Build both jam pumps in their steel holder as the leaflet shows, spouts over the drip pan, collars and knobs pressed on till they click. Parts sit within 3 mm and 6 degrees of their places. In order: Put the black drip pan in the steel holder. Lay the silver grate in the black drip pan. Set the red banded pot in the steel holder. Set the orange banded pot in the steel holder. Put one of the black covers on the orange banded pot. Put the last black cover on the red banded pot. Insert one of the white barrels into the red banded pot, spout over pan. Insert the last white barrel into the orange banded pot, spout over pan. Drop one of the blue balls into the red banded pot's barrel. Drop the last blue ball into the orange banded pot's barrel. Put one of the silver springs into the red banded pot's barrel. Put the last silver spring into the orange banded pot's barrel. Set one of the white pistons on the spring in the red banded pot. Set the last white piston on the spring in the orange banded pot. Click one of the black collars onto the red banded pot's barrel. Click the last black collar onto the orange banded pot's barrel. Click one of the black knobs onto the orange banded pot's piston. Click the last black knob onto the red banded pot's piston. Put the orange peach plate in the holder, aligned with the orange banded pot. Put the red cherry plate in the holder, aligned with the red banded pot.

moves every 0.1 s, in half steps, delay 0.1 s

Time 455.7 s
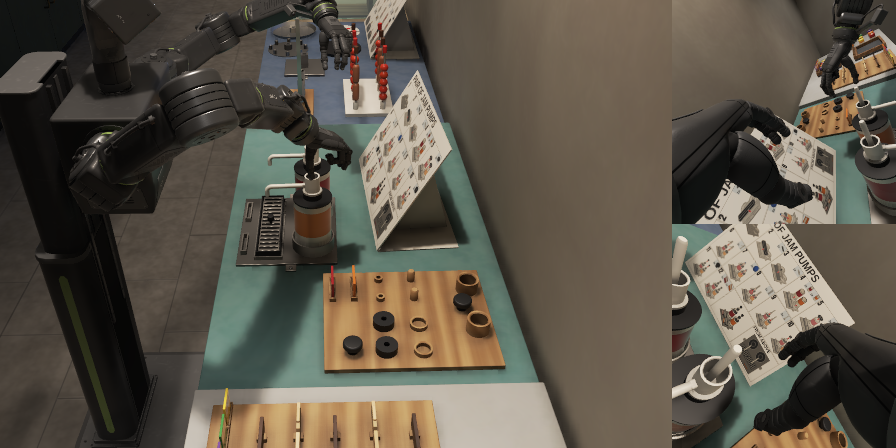C536 R493681547504600503585495552060t512503605i520575606m505576606r492534555l482533550e446606470 L494654628500592461449534579054t513494605i520427605m506427605r492466555l482467550e418653678

R570568405499498502500e515600426
R568568405499498502500e506592434
R562568403499498502500e498582443
R554570399499498502500e490574447
R545570394497498500500e485574450
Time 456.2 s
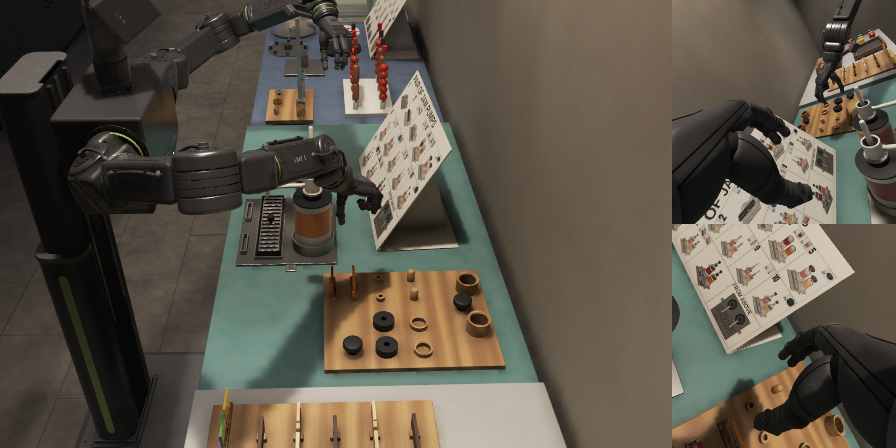C536 R509697524502600502584497554060t512503605i520575606m505576606r492534555l482533550e449630451 L494654628500592461449534579054t513494605i520427605m506427605r492466555l482467550e418652678

R538572393497498500500e481566455
R532572391
R529572391499498502500e479562463
R528572393499498502500e476560466
R526570399499496502500
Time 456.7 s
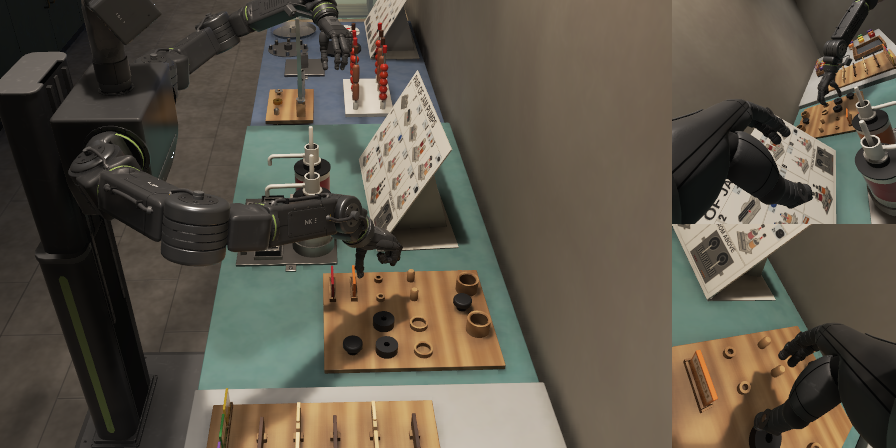C536 R516712504501600501583499556060t512503605i520575606m505576606r492534555l482533550e445641444 L494654628500592461449534579054t513494605i520427605m506427605r492466555l482467550e418653678

R519566422
R512556452
R504538477
hold
hold
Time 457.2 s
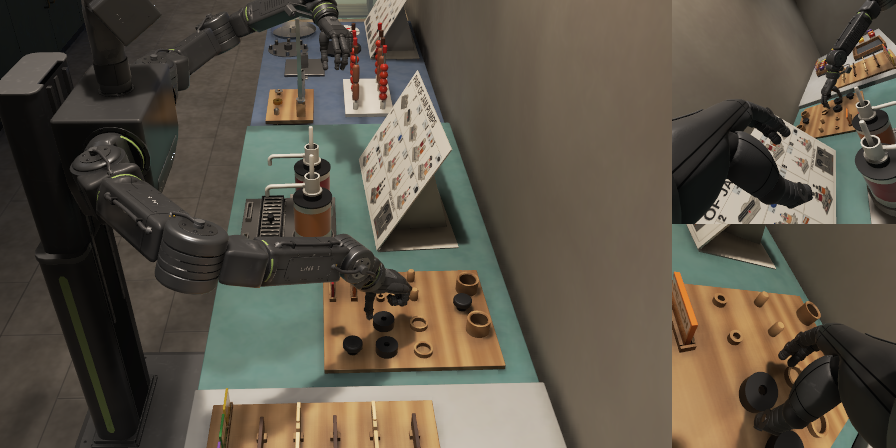C536 R520724491500600500582500557060t512503605i520575606m505576606r492534555l482533550e443650440 L494654628500592461449534579054t513494605i520427605m506427605r492466555l482467550e418653678

hold
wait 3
R497498503
hold
hold
hold
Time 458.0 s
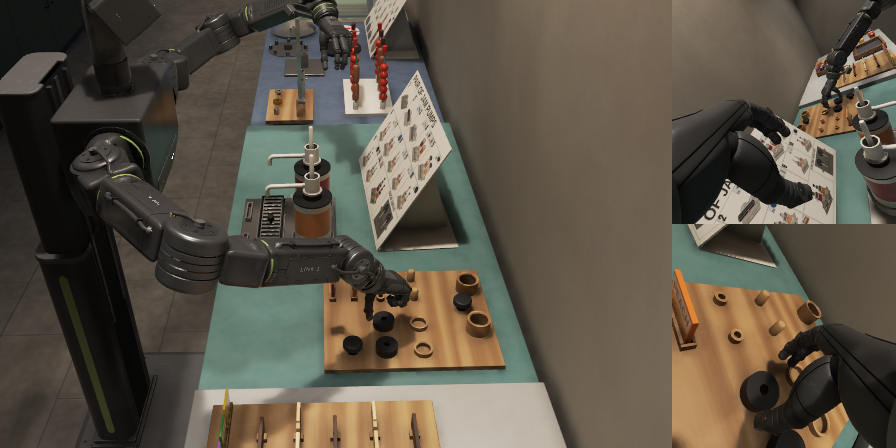C536 R520724491500600500582500557060t512503605i520575606m505576606r492534555l482533550e443650441 L494654628500592461449534579054t513494605i520427605m506427605r492466555l482467550e418653678

R497512500t500502500i500498500m500498500
R498528499t500505500i500496500m500495500
R498540499i500496500
R498540499t500504500i500496500m500495500
R497528500t500504500i500496500m500495500
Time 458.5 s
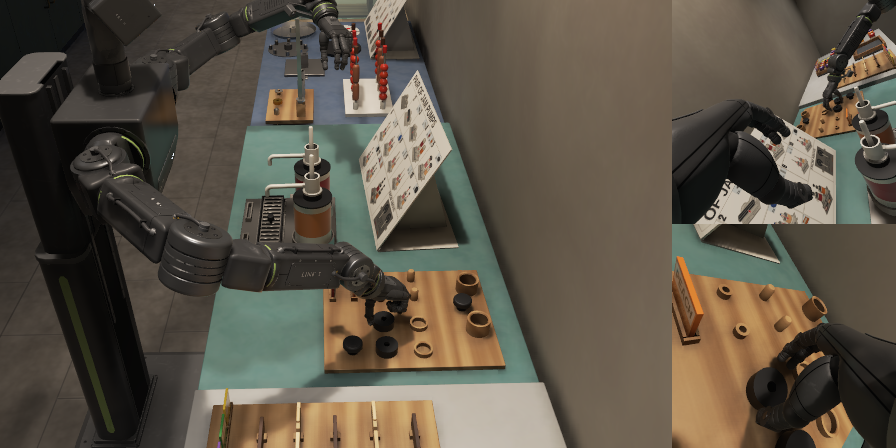C536 R520729491500600500582500557052t512507605i520571606m505571606r492534555l482533550e444652441 L494654628500592461449534579054t513494605i520427605m506427605r492466555l482467550e418653678

Rt500504500i500495500m500495500
Rt500504500i500495500m501494500
Rt500504500i500495500m501494500
R498498499t500504500i500495500m500494500
Rt500499500i500495500m500499499
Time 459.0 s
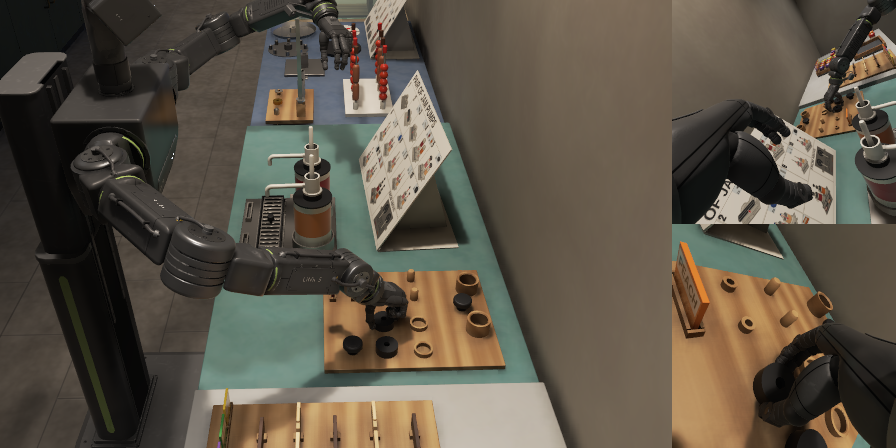C536 R520732491500600500582500557039t512511605i520564606m506563606r492534555l482533550e445654442 L494654628500592461449534579054t513494605i520427605m506427605r492466555l482467550e418653678

Rt500501500i500499500m500498499
Rt501507499i500498499m500496498l500500499
Rt501514498i499496499m500493498r500500498l500500498
R497496500t501513498
R497482500i499494500r500500497l500500498
R497464500i500494499m500493499l500500498e498482499
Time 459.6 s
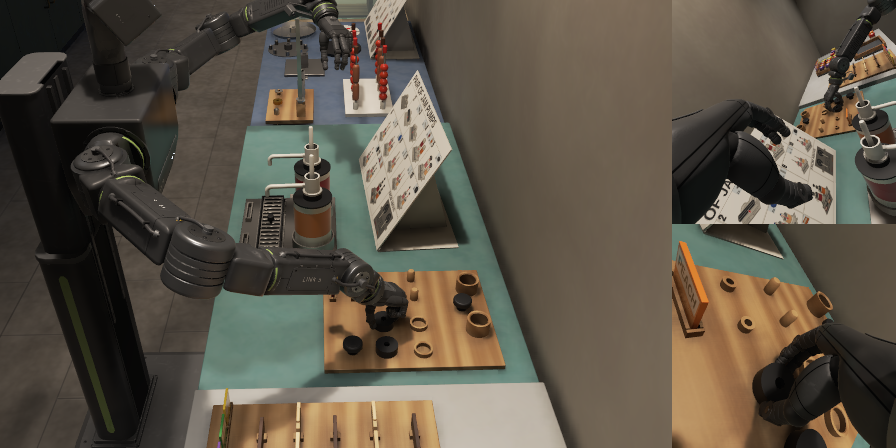C536 R520732491500600500582500557037t513513604i520563605m505562605r492534554l482533549e445654442 L494654628500592461449534579054t513494605i520427605m506427605r492466555l482467550e418653678

R498452499t500511499r500500498
R497452500r500500498l501500498
R498466499
Rr500500498l500500498
hold
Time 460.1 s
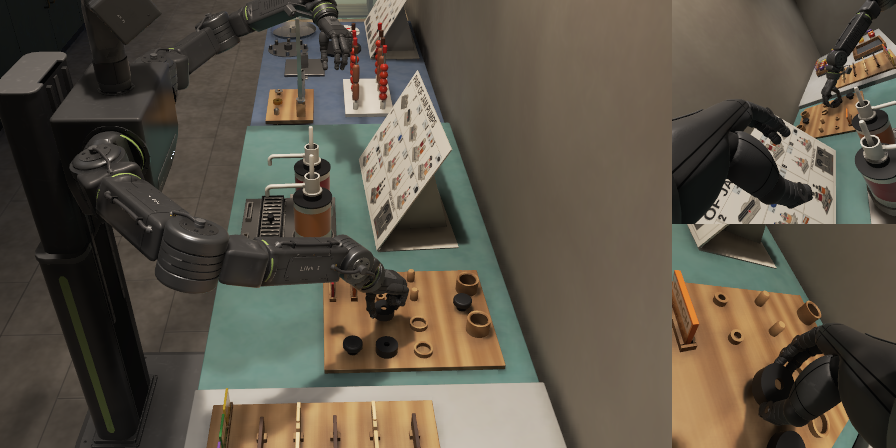C536 R520723491500600500582499557037t513512605i520561605m506561606r492534551l483533546e443650440 L494654628500592461449534579054t513494605i520427605m506427605r492466555l482467550e418653678

R497498500t500512498r500500498l500500498
hold
R496496502
R492482512500498500500r500501499l500501499
R488464527500496500500
R477448554498492499500
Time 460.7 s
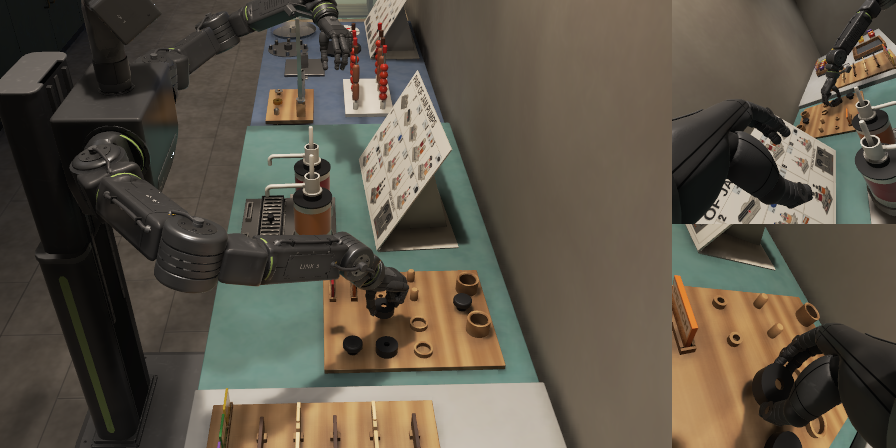C536 R519721492500600500582500558036t512512604i520562605m506561606r492534548l482534543e443649440 L494654628500592461449534579054t513494605i520427605m506427605r492466555l482467550e418653678

R468438581498490499500e511462515
R461432598498488499500t501513498r499501499l500501500
R457430606500486500500t501514498i499494499m499493498
R457430606500484500500t502516498m499492497
R457432606500484500500i499493499r500501500
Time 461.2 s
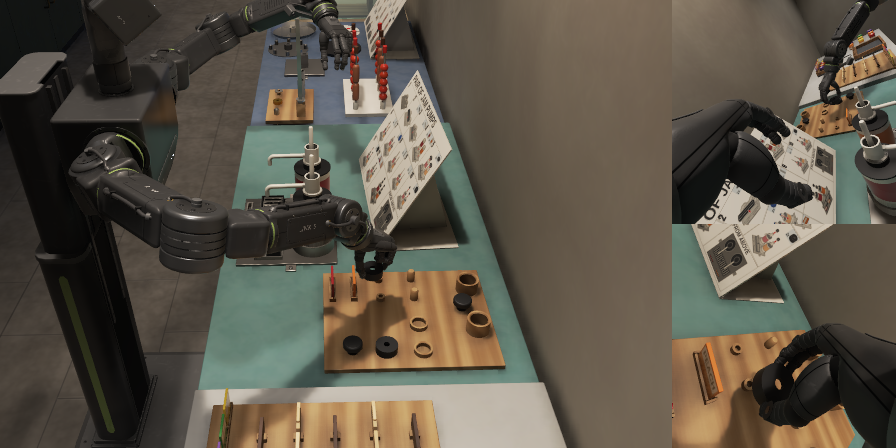C536 R513708510501600499577500564036t512512604i520562605m505561606r491535547l482535543e446641444 L494654628500592461449534579054t513494605i520427605m506427605r492466555l482467550e418653678

R457432606500486500500e529458540
R456432607500486500500e531454547
R456430607500486500500e531454553
R456430607500484500500e530452560
R456430607500484500500t500516497
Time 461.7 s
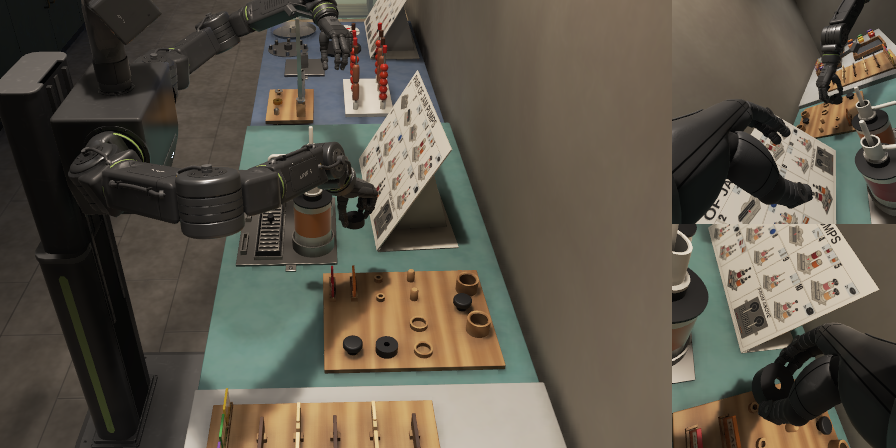C536 R505695531502600499570500571036t513513605i520562605m505561605r492536547l482535543e451633452 L494654628500592461449534579054t513494605i520427605m506427605r492466555l482467550e418653678

R457432606500486500500
R457432606501486498500
R457430606501486498500
R456434607501484498500e521460581
R454442610500484500500e517460588
